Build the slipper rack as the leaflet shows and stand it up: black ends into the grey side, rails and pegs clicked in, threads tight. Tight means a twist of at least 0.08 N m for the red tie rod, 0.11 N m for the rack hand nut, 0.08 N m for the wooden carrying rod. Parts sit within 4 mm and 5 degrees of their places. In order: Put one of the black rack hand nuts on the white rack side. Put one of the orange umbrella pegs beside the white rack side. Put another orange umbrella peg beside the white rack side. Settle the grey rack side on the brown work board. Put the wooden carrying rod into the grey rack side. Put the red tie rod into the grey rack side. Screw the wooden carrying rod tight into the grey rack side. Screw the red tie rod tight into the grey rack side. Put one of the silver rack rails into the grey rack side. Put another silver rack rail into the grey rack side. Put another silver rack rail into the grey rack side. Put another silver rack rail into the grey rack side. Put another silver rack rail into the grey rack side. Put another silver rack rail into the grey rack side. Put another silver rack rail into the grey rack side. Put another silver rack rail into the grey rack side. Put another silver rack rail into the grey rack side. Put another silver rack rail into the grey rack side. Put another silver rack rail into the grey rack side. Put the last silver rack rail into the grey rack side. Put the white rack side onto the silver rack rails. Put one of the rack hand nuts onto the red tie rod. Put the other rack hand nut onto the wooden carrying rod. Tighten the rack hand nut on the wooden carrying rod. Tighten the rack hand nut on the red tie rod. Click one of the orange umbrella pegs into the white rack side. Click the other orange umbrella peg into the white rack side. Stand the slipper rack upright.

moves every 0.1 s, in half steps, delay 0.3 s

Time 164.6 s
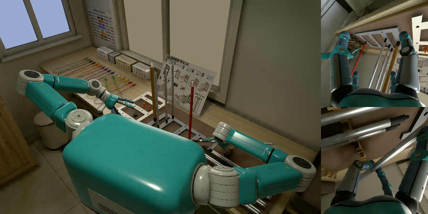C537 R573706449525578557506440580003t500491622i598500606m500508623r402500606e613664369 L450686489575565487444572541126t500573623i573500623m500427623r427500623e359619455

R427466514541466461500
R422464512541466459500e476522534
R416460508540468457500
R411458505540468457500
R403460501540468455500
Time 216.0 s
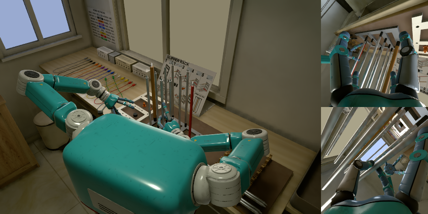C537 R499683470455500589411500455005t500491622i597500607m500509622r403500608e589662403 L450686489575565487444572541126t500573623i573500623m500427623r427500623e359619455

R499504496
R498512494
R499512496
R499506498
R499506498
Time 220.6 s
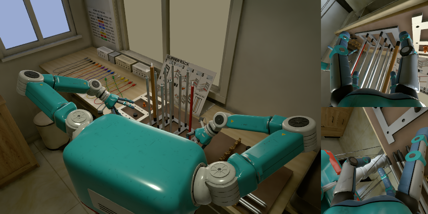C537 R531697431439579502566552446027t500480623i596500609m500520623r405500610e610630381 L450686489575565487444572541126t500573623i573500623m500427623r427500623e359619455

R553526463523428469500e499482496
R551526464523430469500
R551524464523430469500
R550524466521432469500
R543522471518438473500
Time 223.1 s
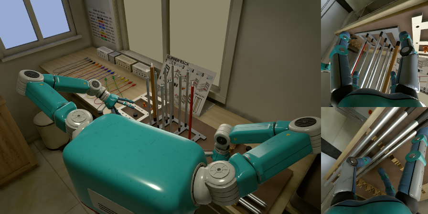C537 R561713412500600500570500571027t500480623i596500609m500520623r405500610e612625375 L450686489575565487444572541126t500573623i573500623m500427623r427500623e359619455

R499520498t500504500i501500499m500495500
R499508498t500505500m500494500
Rt500505500
R499500498t500505500m500494500
Rt500505500m500494500
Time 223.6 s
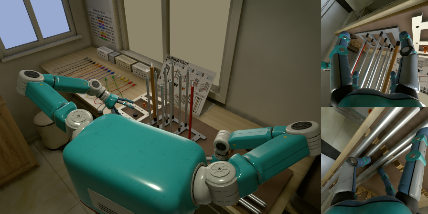C537 R561721412500600500571500570026t500480623i596500609m500520623r405500609e612631377 L450686489575565487444572541126t500573623i573500623m500427623r427500623e359619455

Rt500505500m500494500
Rt500505500m500494499
Rt500505500m500498499
Rt500510494i499500501m500484490r501500501
Rt500519486i497500503m500470478r503500503
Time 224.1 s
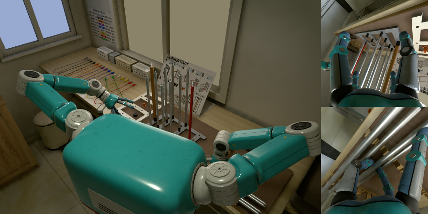C537 R561721412500600500571500570011t500488623i596500609m500512624r404500609e612631377 L450686489575565487444572541126t500573623i573500623m500427623r427500623e359619455

Rt500526478i494500505m500462465r506500505
R500490500i493500506m500463466r507500506
R499478498m500464467
R499468498t500525480i494500505
R500464500i493500506
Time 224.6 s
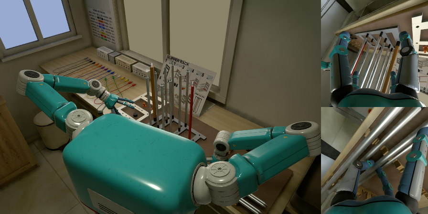C537 R561721411500600500571500570005t500491623i596500608m500509623r404500609e612631377 L450686489575565487444572541126t500573623i573500623m500427623r427500623e359619455

R500468500e498474494
R500474500i492500507
R500484500
hold
hold
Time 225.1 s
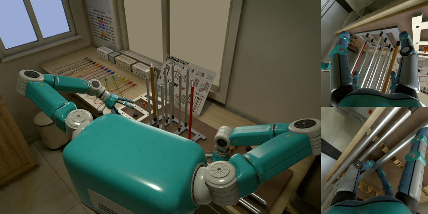C537 R561714411500600500571500570005t500491622i596500609m500509623r404500609e612626375 L450686489575565487444572541126t500573623i573500623m500427623r427500623e359619455

R493490511494514506500
R488480521486530515500
R485472530478542522500
R483468537474548528500
R483466542470552531500
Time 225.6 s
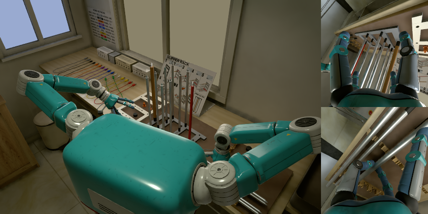C537 R560712412498600498574503567005t500491622i596500609m500509623r404500609e612625375 L450686489575565487444572541126t500573623i573500623m500427623r427500623e359619455

R483464542469552532500
R483464542469552534500
R484466539469550534500
R486466541467550534500
R489466542467548534500e497520510
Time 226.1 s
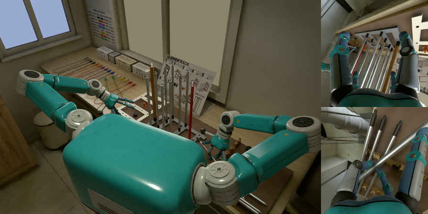C537 R555703423467592481590537523005t500491622i596500609m500509623r404500609e611627378 L450686489575565487444572541126t500573623i573500623m500427623r427500623e359619455

R491464541467546534500e497524510 Le503498501
R491466541467544534500e499530509
R491468543465544535500
R491470543464544536500
R492468545464542538500
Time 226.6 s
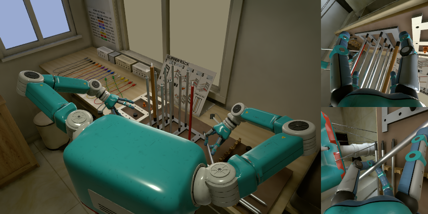C537 R551693434431569479571562468005t500491622i596500609m500509623r404500609e611634381 L450686489575565486444572541126t500573623i573500623m500427623r427500623e359619455

R495472546462540538500
R495474546462540536500
R495476548460540537500
R496480550458540538500
R494486551455540536500e496524501
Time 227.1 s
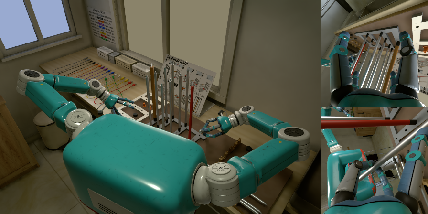C537 R548684448406535494527560425005t500491622i596500609m500509623r404500609e610644383 L450686489575565487444572541126t500573623i573500623m500427623r427500623e359619455

R490490552454538533500
R486494551455534528500
R485500543463528523500
R489506531474520515500
R493510515486512507500
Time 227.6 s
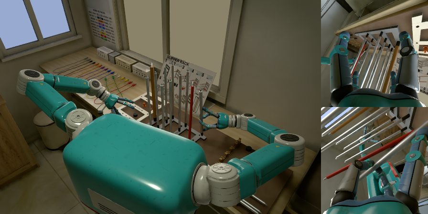C537 R547679463403506523479524405005t500491622i596500609m500509623r404500609e609651384 L450686489575565487444572541126t500573623i573500623m500427623r427500623e359619455

R496510506
R498506501
R499502498500500500500
R499500498
hold
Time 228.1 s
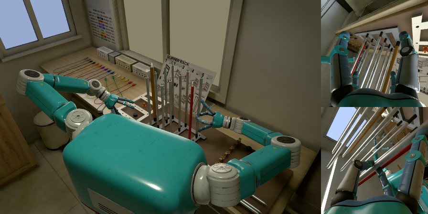C537 R544681471407500538462500407005t500491622i596500609m500509623r404500609e607655385 L450686489575565487444572541126t500573623i573500623m500427623r427500623e359619455

R499498498
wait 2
R490502501
R481506506
R481506506
R486504503
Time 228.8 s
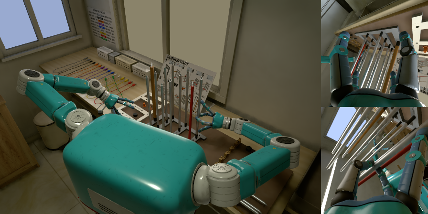C537 R544682471407500538462500407005t500491622i596500609m500509623r404500609e607655385 L450686489575565487444572541126t500573623i573500623m500427623r427500623e359619455

R494506500
R497506499
R497506499
R497508499
R499508498
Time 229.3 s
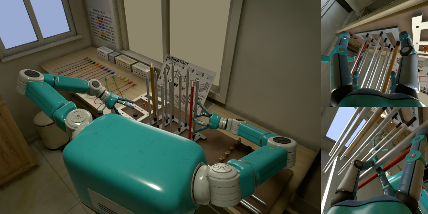C537 R541685472407500538462500407005t500491622i596500609m500509623r404500609e605657387 L450686489575565487444572541126t500573623i573500623m500427623r427500623e359619455

R501506497
R499504498
hold
hold
hold
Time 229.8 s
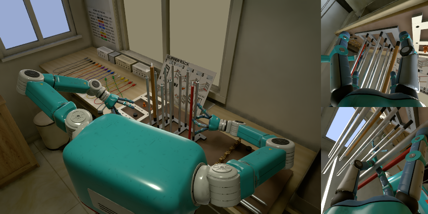C537 R540687472407500538462500407005t500491622i596500609m500509623r404500609e605659387 L450686489575565487444572541126t500573623i573500623m500427623r427500623e359619455

R499502498
R499510498
R499512498
R499516498
R499520498
R499524498
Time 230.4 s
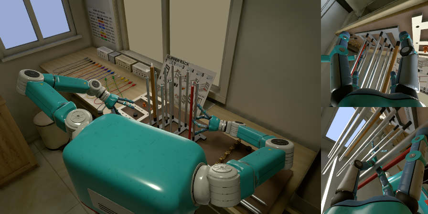C537 R540688472407500538462500407005t500491622i596500609m500509623r404500609e604660387 L450686489575565487444572541126t500573623i573500623m500427623r427500623e359619455

R499524498
R499522498t500520486i496500503m500470477r503500503
R499516498t500507496i498500501m500489494r502500502
R499510498t500499500i501500500m500501500r500500501
R499504498t500498500i499500501m500502500e501498502
R501496497t500497500i500500501m500503500
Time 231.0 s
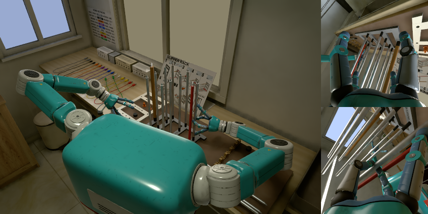C537 R540689472407500538462500407005t500491622i596500609m500509623r403500608e604660388 L450686489575565487444572541126t500573623i573500623m500427623r427500623e359619455

R512492492502498499500t500496499m500503499
R526492483506496498500t500494500i500500501m500506499
R536496471514490491500m500505500
R539498459522480484500t500498500i501500499m500503500
R532498451535470478500r499500499
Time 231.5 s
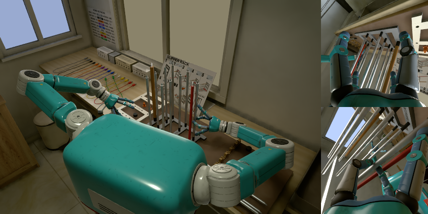C537 R542689472407501537463500407013t500487623i596500609m500513623r404500609e605659387 L450686489575565487444572541126t500573623i573500623m500427623r427500623e359619455

R524502445543462471500
R519506443544456468500
R516510442546454467500r498500498
R513512445546454467500e501470508
R512516447544452468500t500496500m500504500e500468506
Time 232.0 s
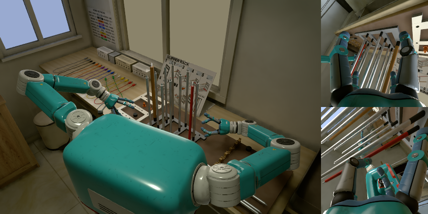C537 R551689460402510518486529405020t500483623i596500609m500517623r405500610e607656384 L450686489575565487444572541126t500573623i573500623m500427623r427500623e359619455

R512518449542452469500e501470508
R511520452540452469500
R512518454540450467500
R510520456540450467500
R509522459540450467500
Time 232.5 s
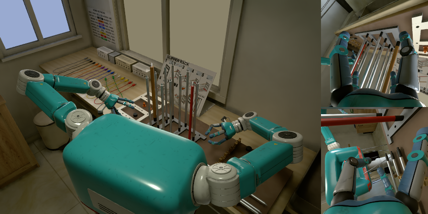C537 R555695444409539485538562431025t500480623i596500609m500519623r405500610e608648385 L450686489575565487444572541126t500573623i573500623m500427623r427500623e359619455

R512522460538452468500
R510522461538452468500
R510522461538450468500
R508524461538450468500e506466485
R509526463538452468500e505466484 Le500500500
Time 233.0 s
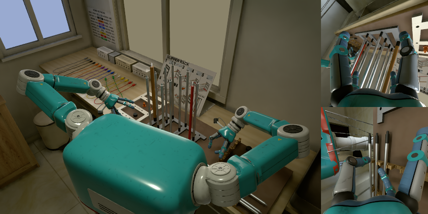C537 R559702432438572469578560484028t500479623i596500609m500521623r405500610e610639383 L450686489575565487444572541126t500573623i573500623m500427623r427500623e359619455

R510526463538452468500
R510526463536452469500
R508522468533456472500
R507522470528462476500
R506516479521474482500
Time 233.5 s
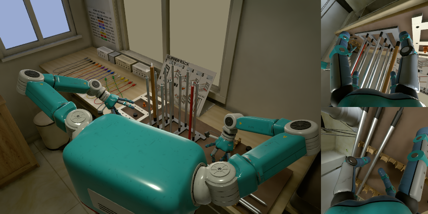C537 R563711422477595480586530541028t500479623i596500609m500521623r405500610e612631378 L450686489575565487444572541126t500573623i573500623m500427623r427500623e359619455

R502508489513484489500
R501502496
R499498498502498499500
R499498498
hold
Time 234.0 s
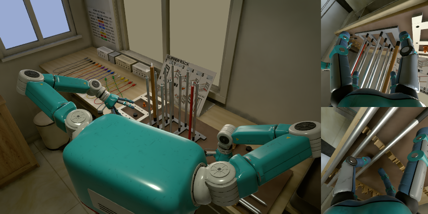C537 R565717416499600499572501570028t500479623i596500609m500521623r405500610e613629375 L450686489575565487444572541126t500573623i573500623m500427623r427500623e359619455

hold
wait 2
R500506500
R500516500
R497526499
R497534499
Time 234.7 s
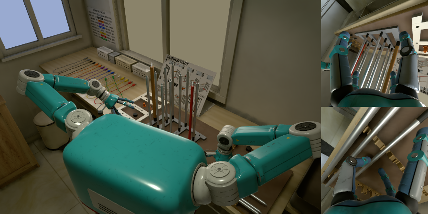C537 R565717416500600500571500570028t500479623i596500609m500521623r405500610e613629374 L450686489575565487444572541126t500573623i573500623m500427623r427500623e359619455

R499530498
R499520498t500503500m500496500e497506510
Rt500504500e496500508
Rm500495500r499500499
Rt500504500m500495500
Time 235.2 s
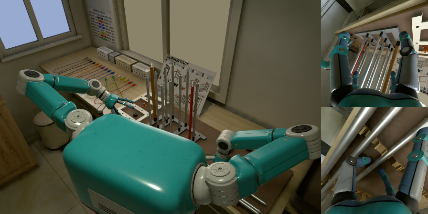C537 R565724416500600500571500570028t500479623i596500609m500521623r405500610e613634377 L450686489575565487444572541126t500573623i573500623m500427623r427500623e359619455

Rt500504500m500495500
Rm500495500
Rt500504501m500495500
Rt500504501m500495500
Rt500504501m500494500
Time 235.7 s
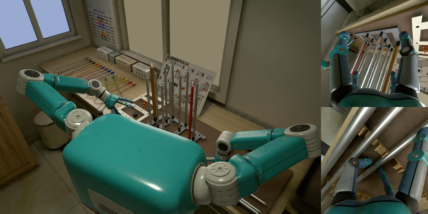C537 R565725416500600500571500570017t500484623i596500608m500515623r404500609e612634378 L450686489575565487444572541126t500573623i573500623m500427623r427500623e359619456

Rt500506500m500500499
Rt500506497m500491495
Rt500516490i497500503m500476484r502500502
Rt500524481i495500504m500465471r505500504
Rt500526479m500463466r507500506
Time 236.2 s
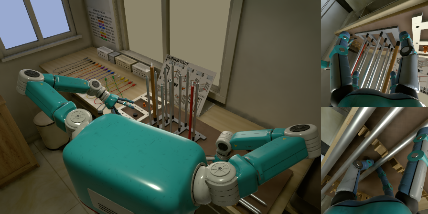C537 R565725416500600500571500570009t500489624i596500608m500511625r404500609e612634378 L450686489575565487444572541126t500573623i573500623m500427623r427500623e359619456

hold
R500488500m500463467r505500504
R500478500r507500506
R500470500r508500506
R499466498r509500507
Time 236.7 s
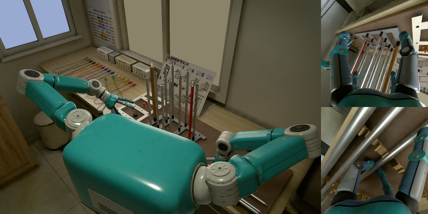C537 R565725416500600500571500570005t500492623i597500608m500510623r404500608e612634378 L450686489575565487444572541126t500573623i573500623m500427623r427500623e359619455

R499466498
R500474500
R500486500i495500504r509500507
R499494498
R499496498
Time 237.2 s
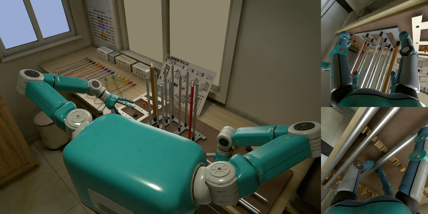C537 R565718416500600500571500570005t500491623i597500608m500510623r405500610e613630375 L450686489575565487444572541126t500573623i573500623m500427623r427500623e359619455

hold
R498496501498502501500
R495488510494514508500
R490480520491530518500
R486472528486544528500
R482468534482550534500
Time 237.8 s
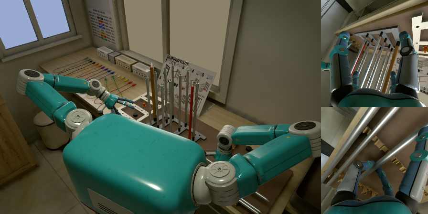C537 R565717416499600500572501570005t500491623i597500607m500510623r406500610e613629375 L450686489575565487444572541126t500573623i573500623m500427623r427500623e359619455

R481464538481554536500
R482462540479556539500
R484460541478554539500
R486460541476554542500e502518499
R486460541474552543500
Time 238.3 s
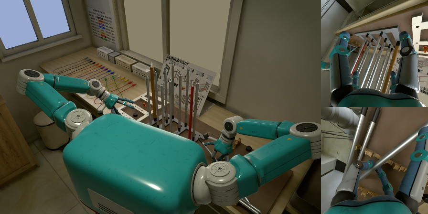C537 R560709424471595491589530534005t500491623i597500607m500510623r406500610e613630374 L450686489575565487444572541126t500573623i573500623m500427623r427500623e359619455

R489460542474550541500
R490462544472548541500
R493462547470548542500
R493462549469548544500
R496462550469544544500
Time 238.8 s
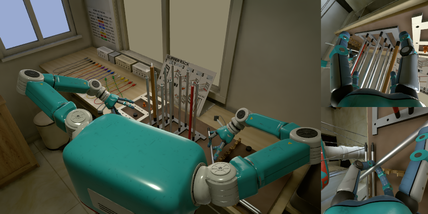C537 R555698436433575496573564479005t500491623i597500607m500510623r406500610e614636374 L450686489575565487444572541126t500573623i573500623m500427623r427500623e359619455

R497464552467544545500
R499466553465542546500e494528513
R500468555465540546500
R501472559461540547500
R502476563459540548500
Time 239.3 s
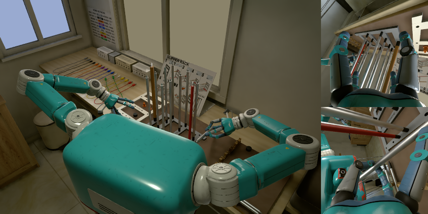C537 R553687451410542513524571434005t500491623i597500607m500510623r406500610e613645376 L450686489575565487444572541126t500573623i573500623m500427623r427500623e359619455

R503480564457538546500
R501488565456536545500
R500494563457534542500
R498502551465528533500
R498508537474520522500
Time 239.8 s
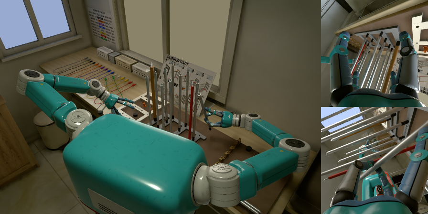C537 R554680468408510538469538413005t500491623i597500607m500509623r406500610e610653380 L450686489575565487444572541126t500573623i573500623m500427623r427500623e359619455

R498510518485510511500
R498510505495504504500
R498508501
hold
R499500498
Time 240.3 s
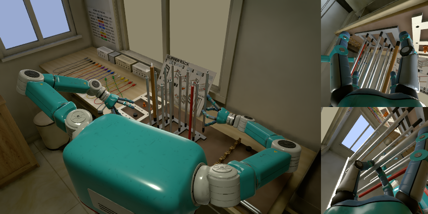C537 R554681481417500556444500417005t500491623i597500607m500509623r406500610e607658384 L450686489575565487444572541126t500573623i573500623m500427623r427500623e359619455

hold
hold
hold
hold
R489500498e499498503
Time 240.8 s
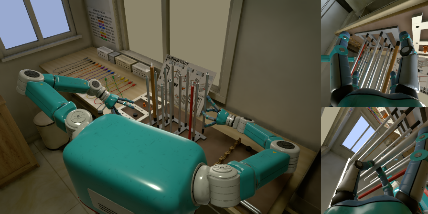C537 R554682482417500556444500417005t500491623i597500607m500509623r406500610e607660384 L450686489575565487444572541126t500573623i573500623m500427623r427500623e359619455

R478504499e496502506
R477504500e496506506
R483504499e497506503
R491504499
R497504499
R499506498
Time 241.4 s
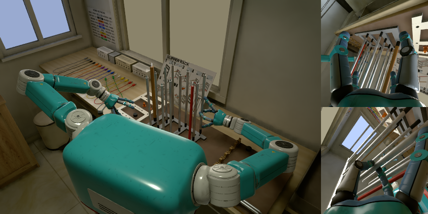C537 R550684482417500556444500417005t500491623i597500607m500509623r406500610e606660385 L450686489575565487444572541126t500573623i573500623m500427623r427500623e359619455

R499508498
R499508498
R499506498
R499504498
hold
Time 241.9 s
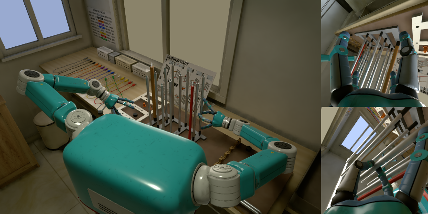C537 R550686482417500556444500417005t500491623i597500607m500509623r406500610e605662385 L450686489575565487444572541126t500573623i573500623m500427623r427500623e359619455

hold
hold
R500502500
R500510500
R497512499
R497516499
